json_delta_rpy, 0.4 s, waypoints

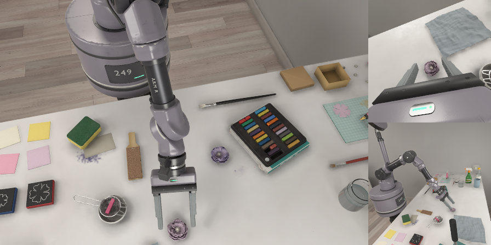R 688 51 63, 66 -10 -75, -16 -99 0, 73. Camera 924 24 887, -54 12 -83, 23 97 -1

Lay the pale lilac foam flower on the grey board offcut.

{"arm": {"position": {"x": 6.0, "y": -0.5, "z": -41.8}, "rotation": {"roll": -0.1, "pitch": -0.4, "yaw": -0.1}, "grip": 0.60}}
